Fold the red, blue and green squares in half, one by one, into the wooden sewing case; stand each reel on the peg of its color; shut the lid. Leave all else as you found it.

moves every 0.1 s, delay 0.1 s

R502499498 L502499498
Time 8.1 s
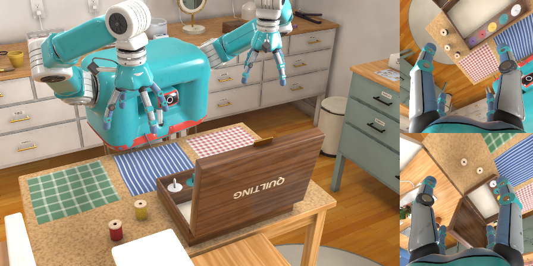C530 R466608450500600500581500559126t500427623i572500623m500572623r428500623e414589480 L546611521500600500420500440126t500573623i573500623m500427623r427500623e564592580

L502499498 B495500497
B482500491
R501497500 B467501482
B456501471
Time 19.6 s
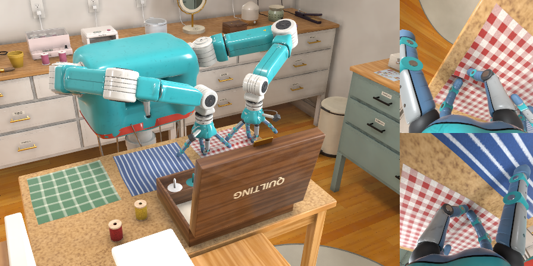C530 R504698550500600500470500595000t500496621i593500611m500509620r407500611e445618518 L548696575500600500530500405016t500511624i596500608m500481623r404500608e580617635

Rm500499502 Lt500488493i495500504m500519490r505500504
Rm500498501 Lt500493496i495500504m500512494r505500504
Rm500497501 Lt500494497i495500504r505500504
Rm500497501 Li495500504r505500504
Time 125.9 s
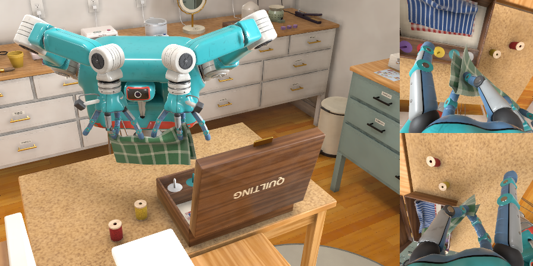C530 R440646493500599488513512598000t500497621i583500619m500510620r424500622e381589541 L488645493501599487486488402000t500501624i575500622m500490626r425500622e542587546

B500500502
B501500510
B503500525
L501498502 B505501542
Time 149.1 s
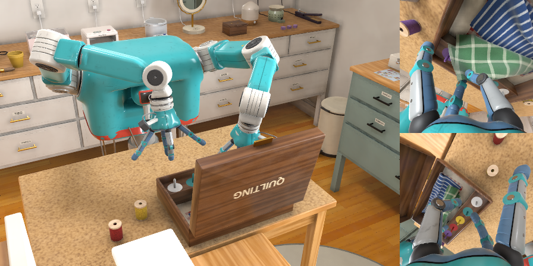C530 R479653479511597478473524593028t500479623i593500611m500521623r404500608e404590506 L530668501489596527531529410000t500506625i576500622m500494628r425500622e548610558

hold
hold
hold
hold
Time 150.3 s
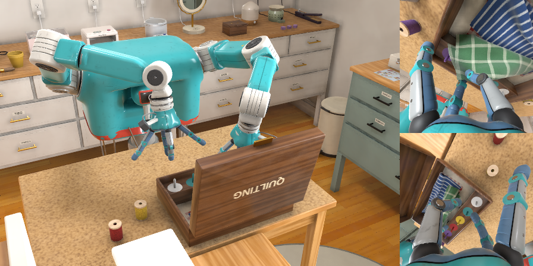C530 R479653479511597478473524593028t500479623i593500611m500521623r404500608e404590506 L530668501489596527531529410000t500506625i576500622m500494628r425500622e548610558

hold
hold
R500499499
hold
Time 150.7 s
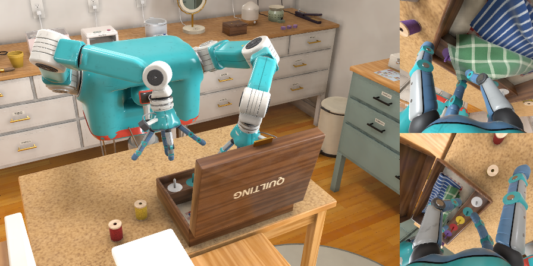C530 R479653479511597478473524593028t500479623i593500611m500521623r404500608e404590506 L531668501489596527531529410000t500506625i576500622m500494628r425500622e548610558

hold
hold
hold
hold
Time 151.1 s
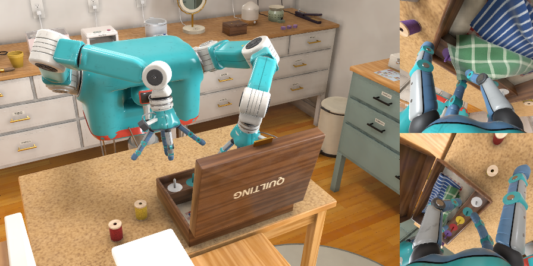C530 R479653479511597478473524593028t500479623i593500611m500521623r404500608e404590506 L531668501489596527531529410000t500506625i576500622m500494628r425500622e548610558

hold
hold
hold
hold
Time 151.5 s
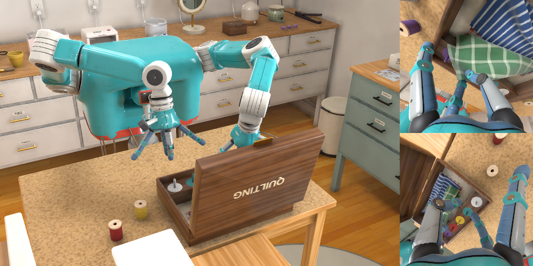C530 R479653479511597478473524593028t500479623i593500611m500521623r404500608e404590506 L531668501489596527531529410000t500506625i576500622m500494628r425500622e548610558

hold
hold
hold
hold
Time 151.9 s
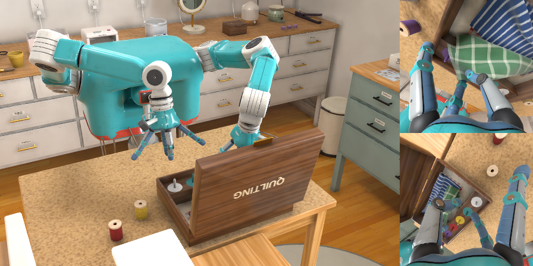C530 R479653479511597478473524593028t500479623i593500611m500521623r404500608e404590506 L531668501489596527531529410000t500506625i576500622m500494628r425500622e548610558

hold
hold
hold
hold
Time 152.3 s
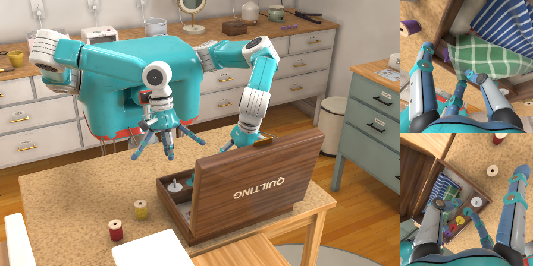C530 R479653479511597478473524593028t500479623i593500611m500521623r404500608e404590506 L531668501489596527531529410000t500506625i576500622m500494628r425500622e548610558

hold
hold
hold
hold
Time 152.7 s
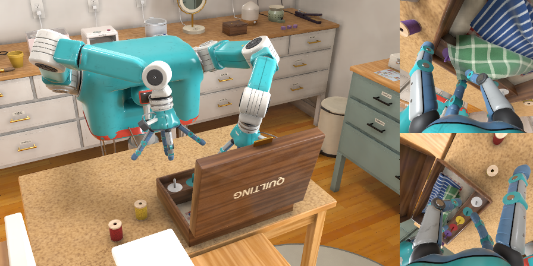C530 R479653479511597478473524593028t500479623i593500611m500521623r404500608e404590506 L531668501489596527531529410000t500506625i576500622m500494628r425500622e548610558

hold
hold
hold
hold
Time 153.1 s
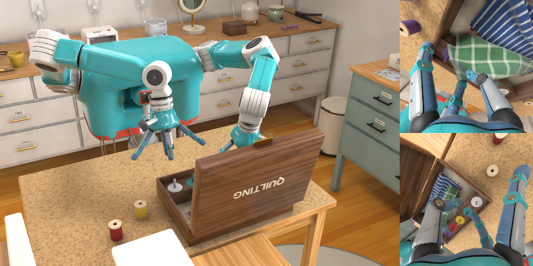C530 R479653479511597478473524593028t500479623i593500611m500521623r404500608e404590506 L531668501489596527531529410000t500506625i576500622m500494628r425500622e548610558

hold
hold
hold
hold
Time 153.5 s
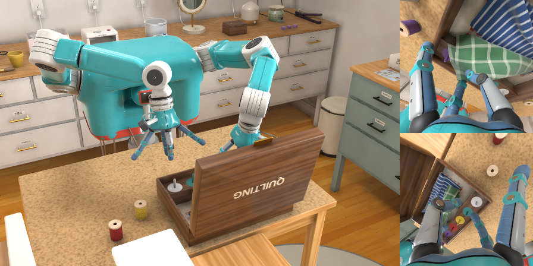C530 R479653479511597478473524593028t500479623i593500611m500521623r404500608e404590506 L531668501489596527531529410000t500506625i576500622m500494628r425500622e548610558

hold
hold
hold
hold
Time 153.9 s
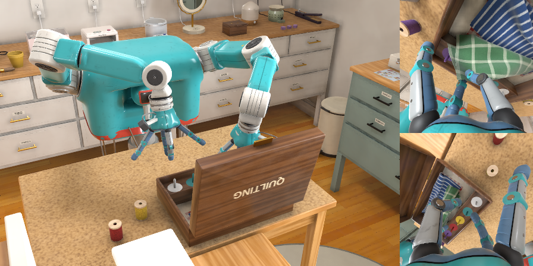C530 R479653479511597478473524593028t500479623i593500611m500521623r404500608e404590506 L531668501489596527531529410000t500506625i576500622m500494628r425500622e548610558

hold
hold
hold
R510507499501501501500t500497500m500503500 L501500499498501503500
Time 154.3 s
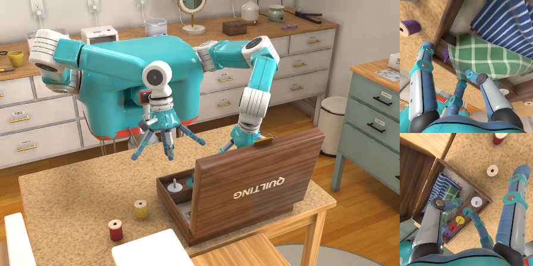C530 R479653479511597478473524593028t500479623i593500611m500521623r404500608e404590506 L531668501489596527531529410000t500506625i576500622m500494628r425500622e548610558

R520515499502502501500 L501499499497502505500
R528522498502502502500t500497500m500503500 L503499499496503505500
R531524497502502502500 L502499499496503505500
R533526498502502502500 L502499499496503505500
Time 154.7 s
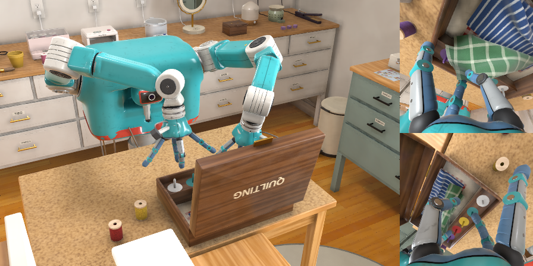C530 R488660479508598480475522594034t500476623i593500611m500523623r404500608e413595506 L531668501484596523526526407000t500506625i576500622m500494628r425500622e551610559

R533526498502502502500 L503499499496503506500t500482489
R529526498502502501500 L503499499496503506500
R524526499501502501500 L502499499497503505500
R517524499 L501499499498502502500
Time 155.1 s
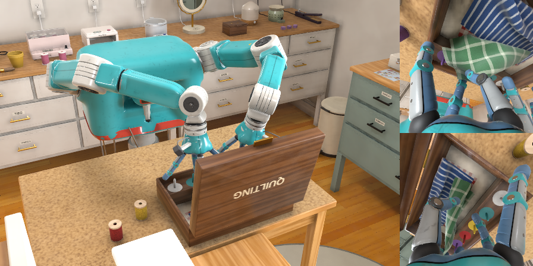C530 R501671479505598483477518596035t500476623i593500611m500524623r404500608e429607509 L531667501477596518520522405000t500506625i576500622m500494628r425500622e555611562

R511522499
R508521498
R507520499
R507519499
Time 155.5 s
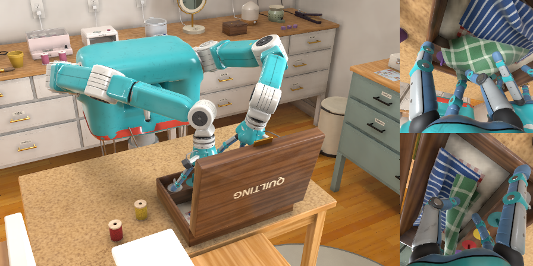C530 R505681479504598483477518596035t500476623i593500611m500524623r404500608e435616511 L531667501477596517519521404000t500506625i576500622m500494628r425500622e556611563

R505516499
R503510500
R502503499
hold
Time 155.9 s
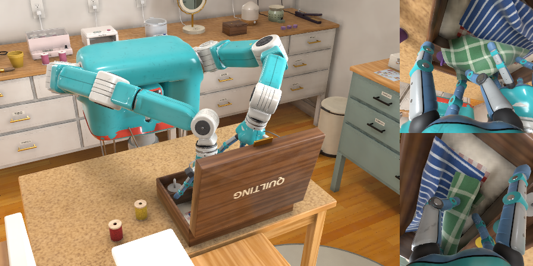C530 R506687479504598482477518596035t500476623i593500611m500524623r404500608e438621512 L531667501477596517519521404000t500506625i576500622m500494628r425500622e556611563

hold
hold
hold
hold
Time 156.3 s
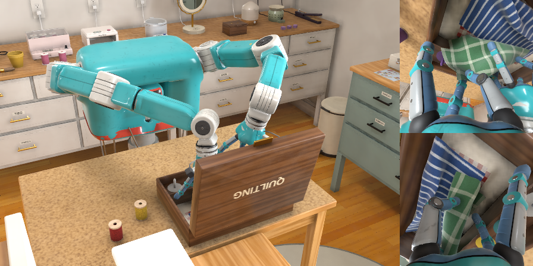C530 R507687479505598482477518596035t500476623i593500611m500524623r404500608e438621512 L531667501477596517519521404000t500506625i576500622m500494628r425500622e556611563

hold
hold
R501499500
hold
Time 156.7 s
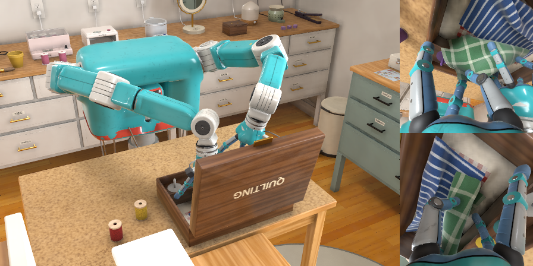C530 R507687479505598482477518596035t500476623i593500611m500524623r404500608e438621512 L531667501477596517519521404000t500506625i576500622m500494628r425500622e556611563

hold
hold
hold
hold
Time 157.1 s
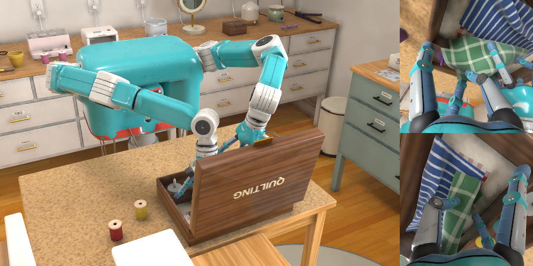C530 R507687479505598482477518596035t500476623i593500611m500524623r404500608e438620512 L531667501477596517519521404000t500506625i576500622m500494628r425500622e556611563

hold
hold
hold
hold
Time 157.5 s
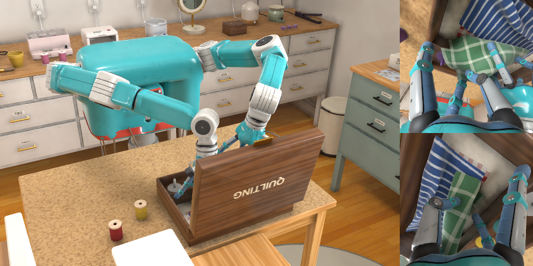C530 R507687479505598482477518596035t500476623i593500611m500524623r404500608e438620512 L531667501477596517519521404000t500506625i576500622m500494628r425500622e556611563

hold
hold
hold
hold
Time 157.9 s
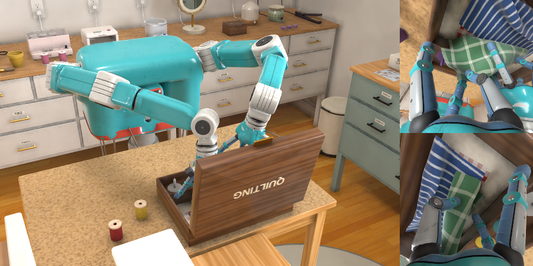C530 R507687479505598482477518596035t500476623i593500611m500524623r404500608e438620512 L531667501477596517519521404000t500506625i576500622m500494628r425500622e556611563

hold
hold
hold
Re499504497
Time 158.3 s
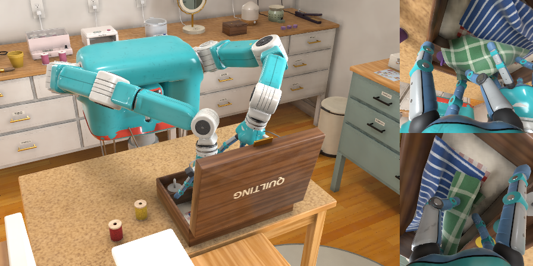C530 R507687479505598482477518596035t500476623i593500611m500524623r404500608e438620512 L531667501477596517519521404000t500506625i576500622m500494628r425500622e556611563

Rt500501500m500498500 Le500498501
R502499497t500505500m500494500e498507497
R502497495e501506499
R502498494t500505500m500494500e503504501
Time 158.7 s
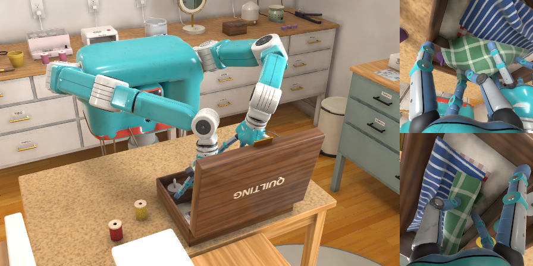C530 R507686479505598482477518596029t500479623i593500611m500521624r404500608e437623511 L531667501477596517519521404000t500506625i576500622m500494628r425500622e556610563

R503497494t500505500m500494499e505502503
R503496494t500505500m500494499
R502496494t500505500m500494500
R502497493t500505500
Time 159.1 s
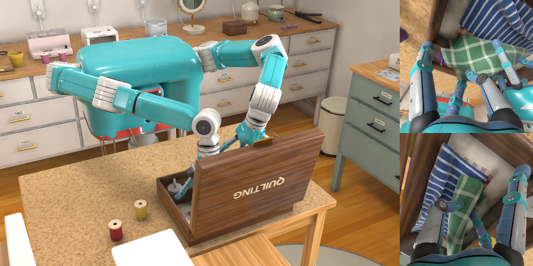C530 R507685476505598482477518596016t500485623i594500611m500514623r404500608e439624512 L531667501477596517519521404000t500506625i576500622m500494628r425500622e556610563

R503498493t500505500m500495500
R503498496t500505500m500494500
Rt500505500m500494500
Rt500505500m500494500
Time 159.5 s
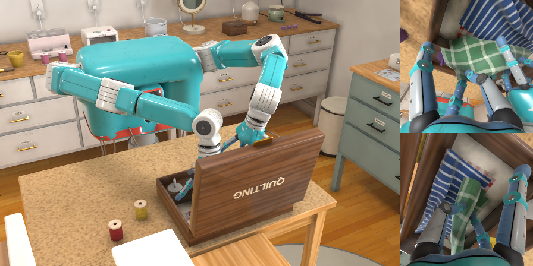C530 R508684475505598482477518596005t500491623i594500611m500509624r404500608e441626514 L531667501477596517519521404000t500506625i576500622m500494628r425500622e556610563

Rt500505500m500493501
Rt500505500m500492501
Rt500507499m500491499
Rt500508498
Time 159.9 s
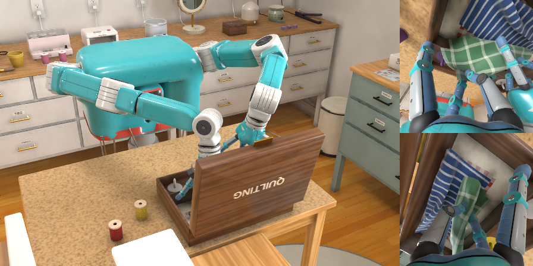C530 R508684475505598482477518596000t500493625i594500611m500507628r404500608e441626514 L531667501477596517519521404000t500506625i576500622m500494628r425500622e556610563

Rt500508495i502500498m500486494
Rt500513492i499500500m500477489r503500502
Rt500518489i497500503m500470483r506500505
Ri495500504
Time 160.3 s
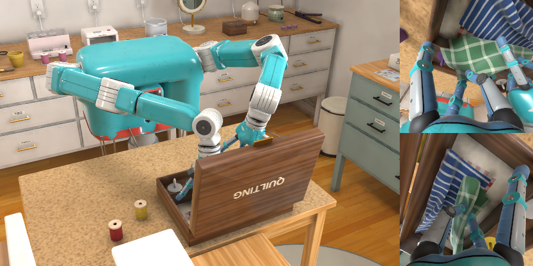C530 R508684474505598482477518596000t500493625i592500612m500506628r406500610e441626514 L531667501477596517519521404000t500506625i576500622m500494628r425500622e556610563

Ri496500503r505500504
Ri496500503r505500504
Ri497500502r505500504
Ri497500502r506500504
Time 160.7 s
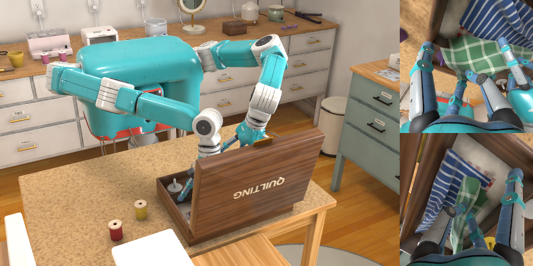C530 R508684474505598482477518596000t500493626i587500616m500506627r411500615e441626514 L531667501477596517519521404000t500506625i576500622m500494628r425500622e556610563

hold
Ri498500501
Ri498500501r503500502
Ri498500501r503500502
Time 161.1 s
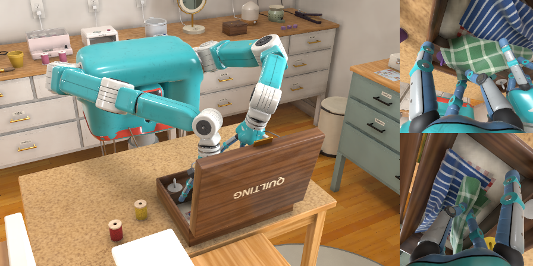C530 R508684474505598482477518596000t500493626i584500618m500506627r417500618e441626514 L531667501477596517519521404000t500506625i576500622m500494628r425500622e556610563

Ri497500502
Ri497500502r501500500
hold
Ri499500500
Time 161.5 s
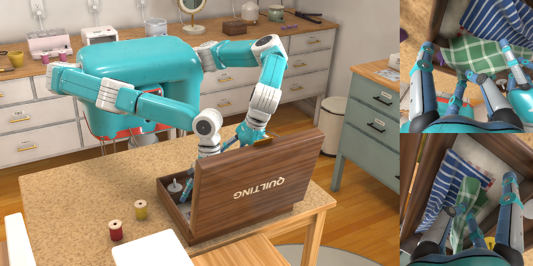C530 R508684474505598482477518596000t500493626i581500620m500506627r420500620e441626514 L531667501477596517519521404000t500506625i576500622m500494628r425500622e556610563

Rr503500501
Rr504500502
Ri498500501r504500502
Ri496500502r503500501
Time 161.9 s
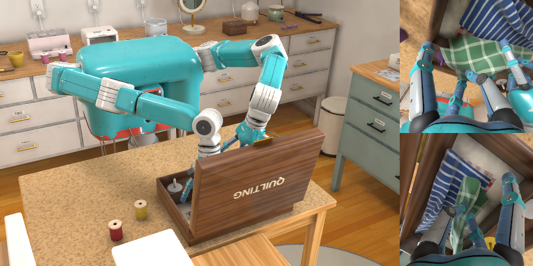C530 R508684474505598482477518596000t500493626i580500620m500506627r422500621e441626514 L531667501477596517519521404000t500506625i576500622m500494628r425500622e556610563

Rr502500501
hold
hold
Ri499500500
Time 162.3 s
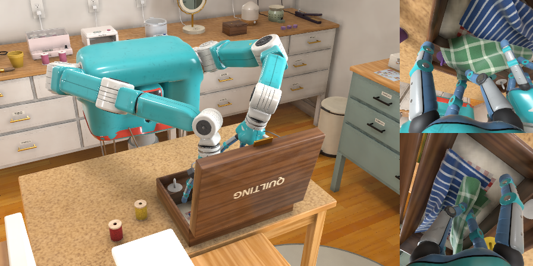C530 R508684474505598482477518596000t500493626i577500622m500506627r424500622e441626514 L531667501477596517519521404000t500506625i576500622m500494628r425500622e556610563

hold
Ri499500500
hold
hold
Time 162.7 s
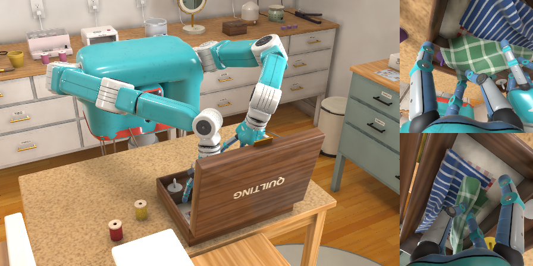C530 R508684474505598482477518596000t500493626i575500622m500506627r425500622e441626514 L531667501477596517519521404000t500506625i576500622m500494628r425500622e556610563

hold
hold
hold
hold
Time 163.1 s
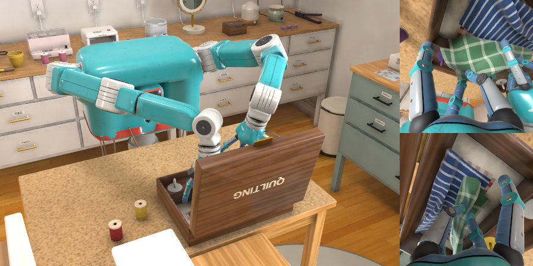C530 R508684474505598482477518596000t500493626i575500622m500506627r425500622e441626514 L531667501477596517519521404000t500506625i576500622m500494628r425500622e556610563

hold
hold
hold
hold
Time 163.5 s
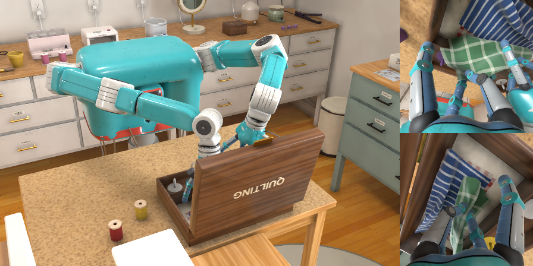C530 R508684474505598482477518596000t500493626i575500622m500506627r425500622e441626514 L531667501477596517519521404000t500506625i576500622m500494628r425500622e556610563

hold
hold
hold
hold
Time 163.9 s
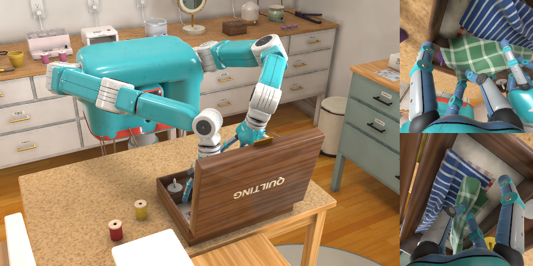C530 R508684474505598482477518596000t500493626i575500622m500506627r425500622e441626514 L531667501477596517519521404000t500506625i576500622m500494628r425500622e556610563

hold
hold
hold
hold
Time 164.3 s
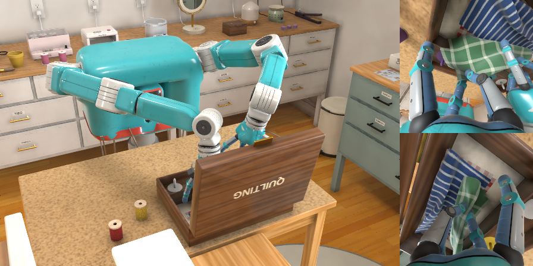C530 R508684474505598482477518596000t500493626i575500622m500506627r425500622e441626514 L531667501477596517519521404000t500506625i576500622m500494628r425500622e556610563

hold
hold
hold
hold
